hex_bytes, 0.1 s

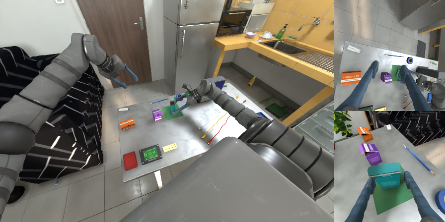R 46 583 549, -76 64 -5, -6 0 100, 80. L -203 365 538, 28 85 45, 85 -43 29, 60. Camera 624, 0 75 66, 100 0 0

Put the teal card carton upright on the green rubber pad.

81B8017618008008005B3800800800800800800836
